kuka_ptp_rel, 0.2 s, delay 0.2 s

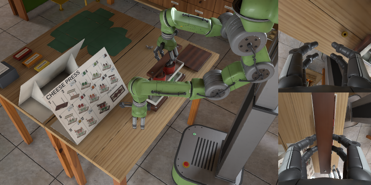R joints -31 -30 79 63 59 -147 -75, 391 -10 235, 0 0 -100, -96 26 0, 34, tips 19 -25 146, 18 25 146, -18 25 146, -18 -25 146. L joints 20 -31 68 57 142 115 -133, 411 317 108, 0 0 -100, 26 -97 0, 35, tips 18 26 147, 18 -25 147, -18 -25 146, -18 25 146. Torso joints 828. Base. Camera 155 1017 1203, 22 -61 -76, -94 -35 0

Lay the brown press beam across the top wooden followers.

R: PTP_REL {A1 0.04, A2 0.10, A3 -0.24, A4 0.03, A5 -0.14, A6 0.20, A7 -0.19}
R: GRIP(18.7)
L: PTP_REL {A1 -0.03, A2 0.06, A3 0.01, A4 -0.06, A5 -0.04, A6 0.05, A7 0.00}
L: GRIP(34.8)
